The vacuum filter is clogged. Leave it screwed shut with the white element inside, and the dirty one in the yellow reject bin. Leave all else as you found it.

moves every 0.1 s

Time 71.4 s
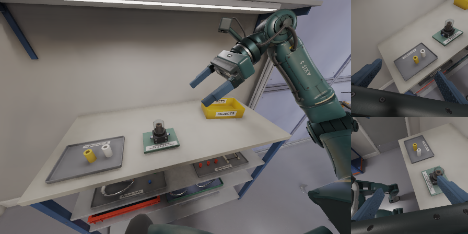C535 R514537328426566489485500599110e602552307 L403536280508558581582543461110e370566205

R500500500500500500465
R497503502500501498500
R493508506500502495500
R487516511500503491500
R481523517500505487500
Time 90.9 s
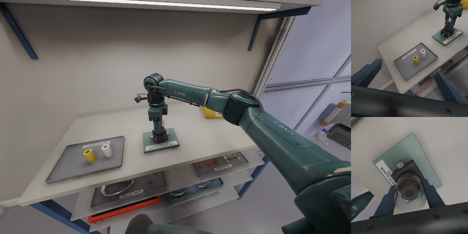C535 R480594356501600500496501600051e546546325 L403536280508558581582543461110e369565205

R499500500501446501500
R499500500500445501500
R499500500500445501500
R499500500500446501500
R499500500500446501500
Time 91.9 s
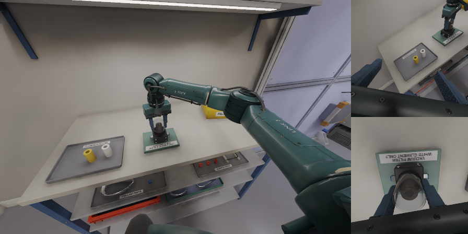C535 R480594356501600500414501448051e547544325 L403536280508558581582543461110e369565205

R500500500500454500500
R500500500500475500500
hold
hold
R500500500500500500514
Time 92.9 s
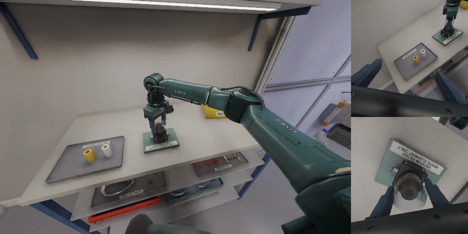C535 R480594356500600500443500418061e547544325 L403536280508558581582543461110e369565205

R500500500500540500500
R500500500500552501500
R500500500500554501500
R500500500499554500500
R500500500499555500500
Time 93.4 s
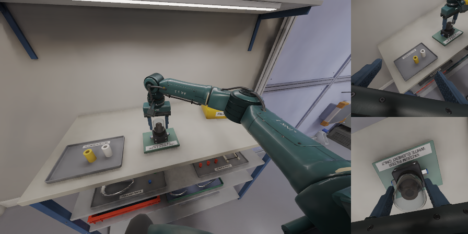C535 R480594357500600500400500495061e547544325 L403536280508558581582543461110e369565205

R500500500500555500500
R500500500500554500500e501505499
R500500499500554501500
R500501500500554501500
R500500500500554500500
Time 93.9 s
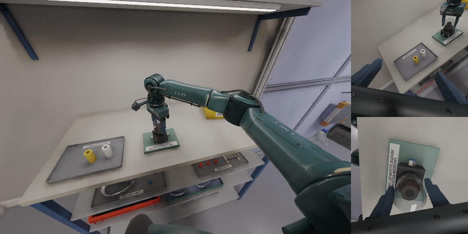C535 R480595356500600500446500584061e547547324 L403536280508558581582543461110e370566205

R500500500499554500500
R500500500500555500500
R500500500500555500500
R500500500500554500500
R500500500500554500500
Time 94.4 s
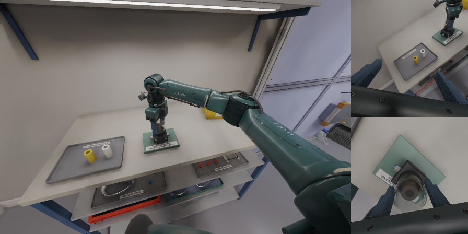C535 R480595356500600500545500589061e547548324 L403536280508558581582543461110e370566205

R500500500500555501500
R500500500500554501500
R500500500499554500500
R500500500499554500500
R500500500500555500500
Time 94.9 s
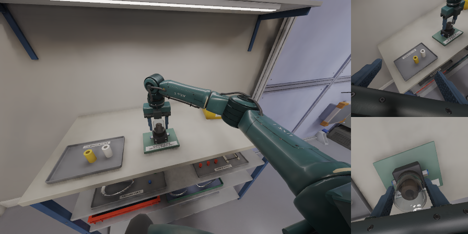C535 R479595356500600500600500506061e547549324 L403536280508558581582543461110e370566205

R500500500500554500500
R500500500500554500500
R500500500500554500500
R500500500499554500500
R500500500499555500500
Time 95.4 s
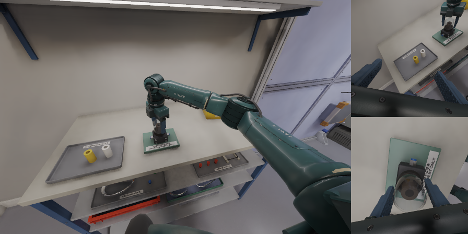C535 R480595356500600500556500417061e546550324 L403536280508558581582543461110e370566205

R500500500500555500500e499507499
R500500500500553500500
R500500500500535500500
R500500500500513500500
hold
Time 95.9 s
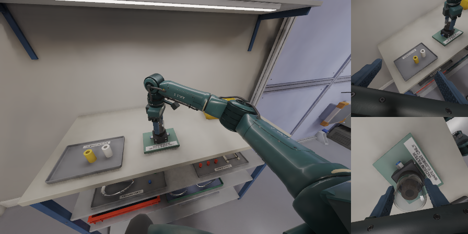C535 R480594356500600500485500401061e546552324 L403536280508558581582543461110e370566205

R500500500500500500481
hold
hold
hold
R500500500500498500500
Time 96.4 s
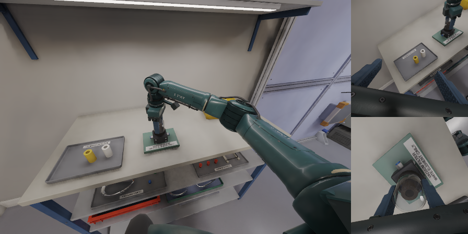C535 R480595356500600500485500401051e546552324 L403536280508558581582543461110e370566205

R500500500500482500500
R500500500500461500500
R500499500500451500500
R500499500500449500500
R500499500500448500500
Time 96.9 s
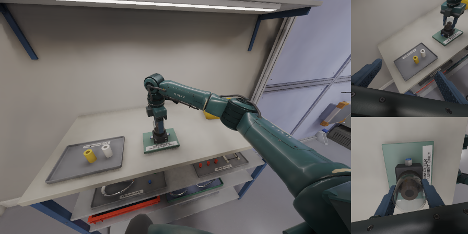C535 R480594356500600500551500414051e546551324 L403536280508558581582543461110e370566205

R500499500501448500500
R500499500501448500500
R500499500501448500500
R500499500501448500500
R500498500501448500500
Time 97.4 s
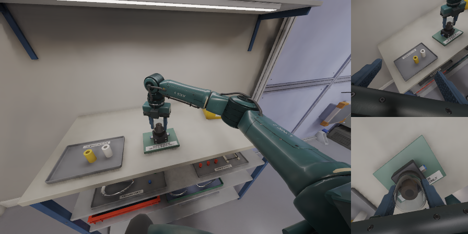C535 R480594356500600500600500496051e546549324 L403536280508558581582543461110e370566205

R500498500501448500500
R500498500501448500500
R500498500501448500500
R500498500501448500500
R500498500501448501500
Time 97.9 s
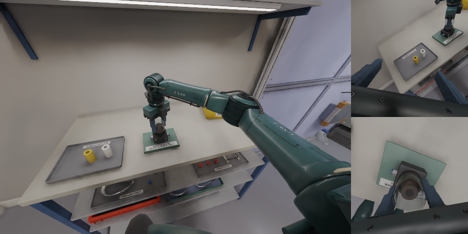C535 R480594356501600499558500582051e547547324 L403536280508558581582543461110e370566205

R500498500501448501500
R500497500501448501500
R500497500501448501500
R500497500501448501500
R500497500501448501500
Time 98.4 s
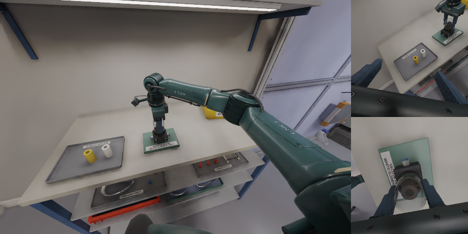C535 R480594356501600500463501593051e547546324 L403536280508558581582543461110e370566204

R500497500501448501500
R500497500501448501500
R500497500500448501500
R500497500500450501500
R500497500500466501500
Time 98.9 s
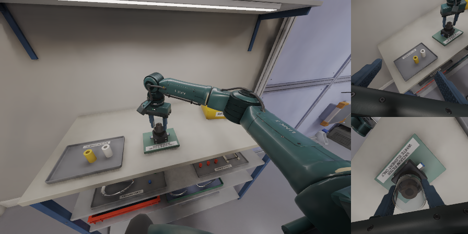C535 R480593356500600500402500520051e547545324 L403536280508558581582543461110e370566205

R500500500500487500500
hold
hold
R500496499
R500489500500502500500
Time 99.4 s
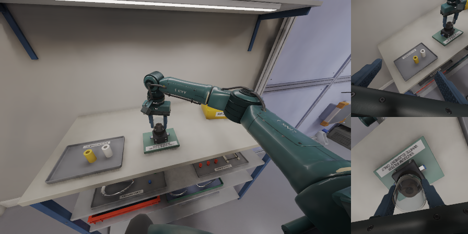C535 R480592356500600500400500509051e547544325 L403536280508558581582543461110e370566205

R500479500500507500500
R501471500500512500500
R504469500500515500500
R509473501500517500500
R519482504500518500500
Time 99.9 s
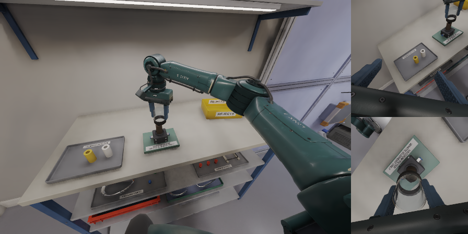C535 R483577357500600500406500535051e548537324 L403536280508558581582543461110e370566205

R528491506499518500500
R535499507499518500500
R539504507500518500500
R540506507500518500500
R538507507500518500500
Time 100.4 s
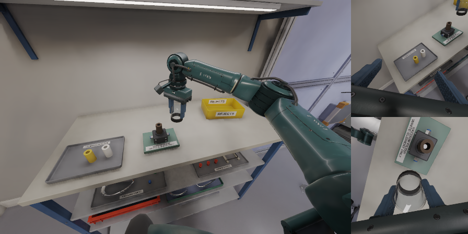C535 R503578361499600500424499565051e564538324 L403536280508558581582543461110e370566205

R534511507500519499500
R530515506499519499500
R523519505499518500500
R517524504500518500500
R511528503500518500500
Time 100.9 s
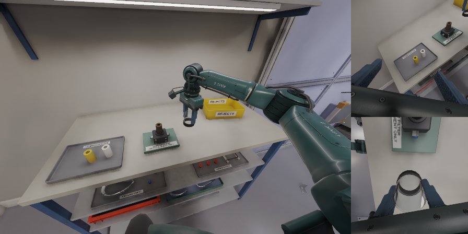C535 R516589364500600500452500588051e576543321 L403536280508558581582543461110e370566205

R506532502500518500500
R503535501500518500500
R501536500500517500500
R500531500501513500500
R500524500501509500500
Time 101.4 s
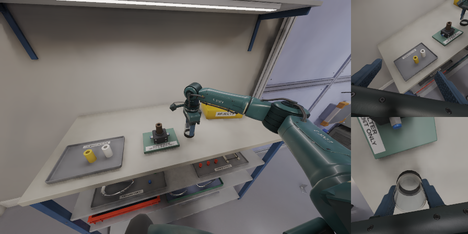C535 R517607364500600500480500598051e578551320 L403536280508558581582543461110e370566205

R500516500500505500500
R500509500
hold
hold
hold
R500501500500500500524
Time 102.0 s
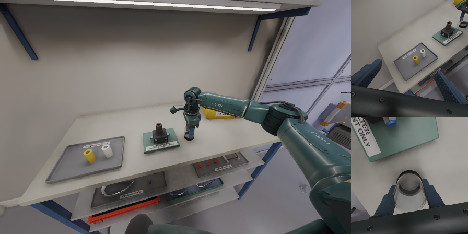C535 R517610364500600500482500598051e578554320 L403536280508558581582543461110e370566205

hold
hold
hold
hold
hold
R500497500 L500503502500500500460
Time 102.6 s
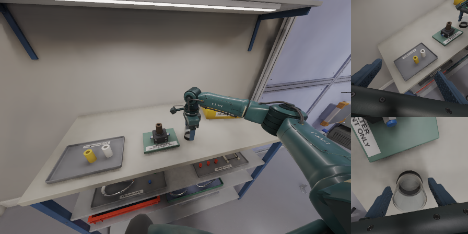C535 R517610364500600500482500598075e578554320 L403536280508558581582543461110e370566205

R500492500500502500500 L500508507500501501460
R500485500500504501500 L499516513501503501460
R500477500500506501500 L499522518501504502460
R500470500500508500500 L500526520501504502468
R500466500500510500500 L501526519501504502500
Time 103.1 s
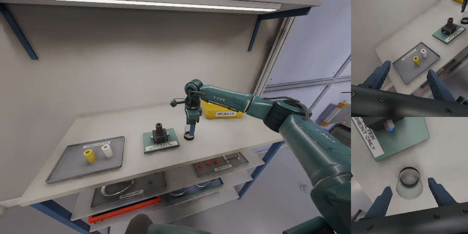C535 R517600364500600500492500600075e578550320 L403546288510558581579545458072e372574205

R499466499500510500500 L502526519501504502500
R497467498500510500500 L502525518502504503500
R494471497500511500500 L504527519502505503500
R491476497500511501500 L508533522501505502500
R489483497501511503500 L513538524501505502500
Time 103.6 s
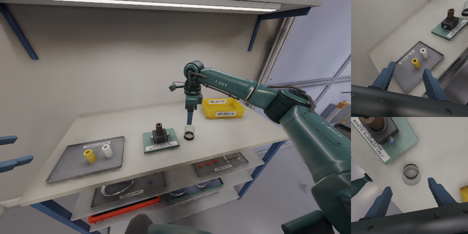C535 R515583363499600501512499599075e576543321 L405561299515556581572550452058e377582203

R489489497502511504500 L519541524502505503500
R489494496503510505500 L523538523502504503500
R488496497504510505500 L524531522
R488498497503510506500 L520522519499498499500
R487499497503510506500 L513511514497491495500
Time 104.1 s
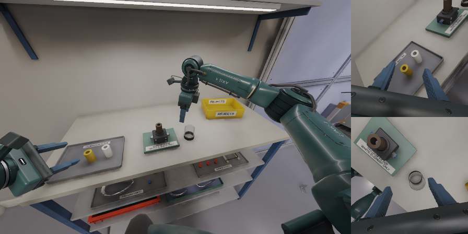C535 R508580361490599507532496595075e577542321 L417580311517556581569553450058e379587208

R487500496504510506500 L507503511496486492500
R485501496504510506500 L505498511496484492500
R485502496503510506500 L504497511496484492500
R485502496503510506500 L503498511496484491500
R485502495503510506500 L503501511496484491500
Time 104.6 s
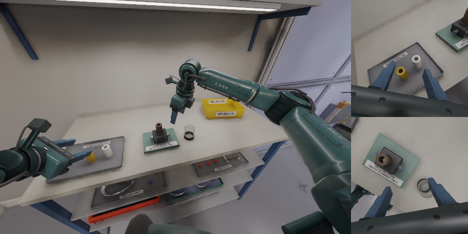C535 R500580359482597517551495586075e577544321 L420580317503560580588537469058e383593225

R484502495504510505500 L504506512495484492500
R484502496504510505500 L504509511495484492500
R485502496503510506500 L504510509496484492500e511504523
R485502496503510506500 L503510508496484492500e502496519
R485502496504509506500 L502511508496484492500e498490517
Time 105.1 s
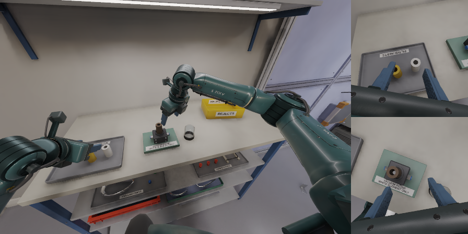C535 R492581356476593528567495574075e575546322 L422584323490567573598520495058e389595240

R485502496504510506500 L502512508496484492500e497489515
R485501495503510506500 L503513507496484491500e498490515
R486501496503509505500 L503515507495484491500e499491515
R487502497503509505500 L503516508495485492500e500491515
R489502497503507504482 L503514507496487493500e501492513
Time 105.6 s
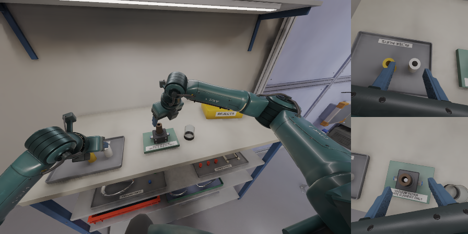C535 R484582354472588538580499560075e571548323 L423592328481576562597505524058e388589248

R493501497502505503500 L503511505498490494500e502496509
R496500499501503502500 L502507503499494496500e502498505
L501503501
hold
hold
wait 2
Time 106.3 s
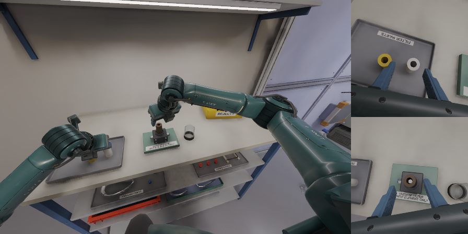C535 R482582354472587541583500556057e570549323 L424596329479579558594500534058e388588251

R499505501 L500504502e499498501
R498511503500500500493 L501508505500499500492e498496502
R497517505 L501513509e497494502
R496520507 L501517512500500500500e497494502
R495521507 L500518512e499498501
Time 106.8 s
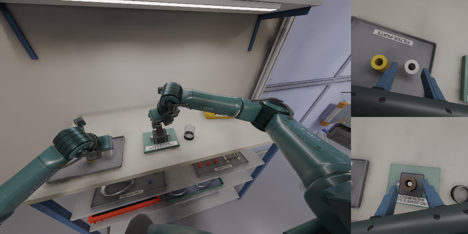C535 R480589356472587541583500556050e569552323 L424601333479579558594500534050e387586251

R495518507 L498515510
R496513506 L498510507
R497508504 L499507505
R498504502
hold
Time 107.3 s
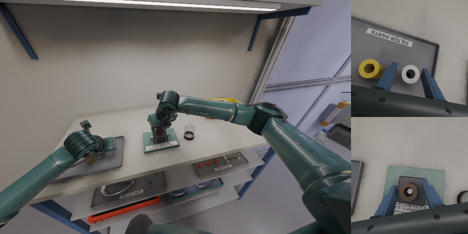C535 R478595358472587541583500556050e567555323 L424606336479579558594500534050e388587251

L500500500
R501500500500500500473 L500500500500500500473
hold
hold
hold
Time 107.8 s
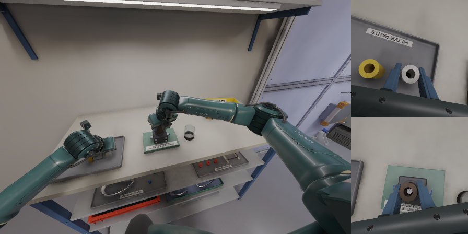C535 R478595358472587541583500556029e567555323 L424606336479579558594500534030e388587251

hold
hold
R500500500500500500493 L500500500500500500493
R500500500500500500504
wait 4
R500495500 L500498500
R500489500 L500495500
R500480500 L500489500
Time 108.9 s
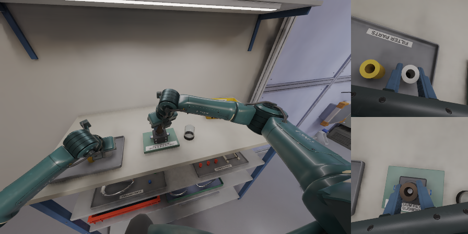C535 R478593358472587541583500556029e567554323 L424605336479579558594500534029e388587251

R502473501 L501484500
R509468506500501500500 L501478500e494484509
R518468513500503500500 L500473500e492478511
R529479521500505500500 L501468500e491474512
R539492528500506500500 L504467501e494474514
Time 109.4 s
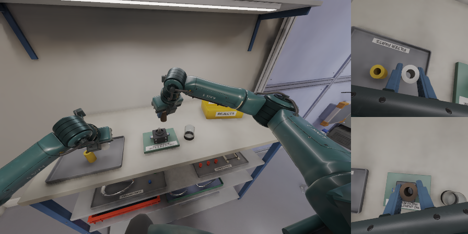C535 R486579364474587543585500553029e571547323 L424592336479579558594500534029e385578257

R543499532500506500500 L508469502500502500500e497474515
R544503532500507500500 L514474502500504500500e501479515
R543504531500507500500 L520481503500507500500e505488514
R543504531500507500500 L526489505500510500500
R543504531500507500500 L531495506500511500500
